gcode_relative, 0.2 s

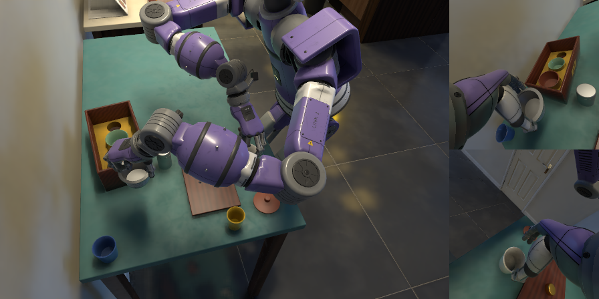R 205 168 92, 1 0 -100, -17 99 0, 75, tips 15 2 125, 24 92 126, 6 91 125, -10 41 66. L 552 205 166, 0 -1 -100, -79 61 0, 76, tips 15 -2 125, 24 -93 125, 6 -93 125, -10 -43 55. Base. Camera 537 707 820, -26 -57 -77, -93 37 4

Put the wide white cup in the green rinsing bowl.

T1 G91 G1 X0.0 Y0.0 Z0.0 A0.0 B0.0 C0.0 S75.0
T2 G91 G1 X9.1 Y-43.0 Z3.4 A0.1 B0.0 C-0.8 S61.6
